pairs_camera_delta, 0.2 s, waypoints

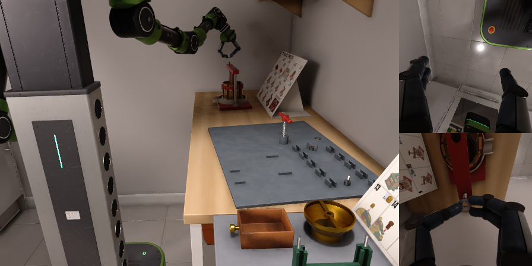R 167 -426 1691, 9 92 39, -100 9 2, 10, tips 0 -14 128, 12 13 131, -12 13 131. L -647 142 1361, 4 78 62, 0 62 -78, 126, tips 0 75 145, 12 -74 147, -12 -74 147. Base. Camera 1339, -4 -93 -36

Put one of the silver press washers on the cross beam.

R: position x=+2 y=+12 z=+6 rotation rx=-1.4 ry=-0.4 rz=-0.1 grip=-10 thumb thumb_x=+0 thumb_y=+2 thumb_z=-1 index index_x=+0 index_y=-2 index_z=-1 middle middle_x=+0 middle_y=-2 middle_z=-1 | L: position x=+0 y=+0 z=+0 index index_x=+0 index_y=+0 index_z=+0 middle middle_x=+0 middle_y=+0 middle_z=+0 | base forward=+0 left=+0 turn_left=+0.0
